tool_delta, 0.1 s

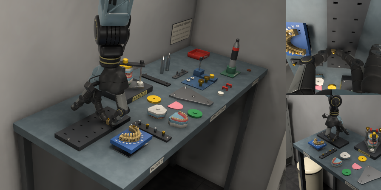R -55 552 919, 3 100 -2, -81 3 59, 10, tips 0 -18 175, 30 119 162, 0 16 177, -30 120 162. Camera 589, 4 45 89, 100 -9 0

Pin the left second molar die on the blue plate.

R500500498500500500490t500510495i500493505m500483492r500492506
